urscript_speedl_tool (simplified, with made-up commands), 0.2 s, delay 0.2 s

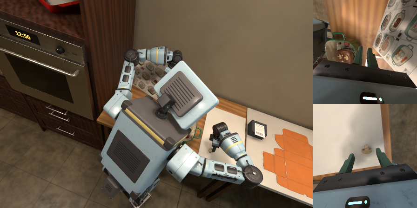R 583 1140 598, 20 98 -7, -32 0 -95, 64. L 211 967 1012, -25 95 -19, 52 30 80, 15. Base. Camera 2081, 12 77 63, 99 -15 0

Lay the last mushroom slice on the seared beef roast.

right: speedl(in_tool([-0.006, 0.001, 0.030, -0.01, 0.00, 0.04]), a=5)
right: rq_move(114)
left: speedl(in_tool([0.000, 0.000, 0.000, 0.00, 0.00, 0.00]), a=5)
left: rq_move(221)
set_base([0.000, 0.000, 0.00])
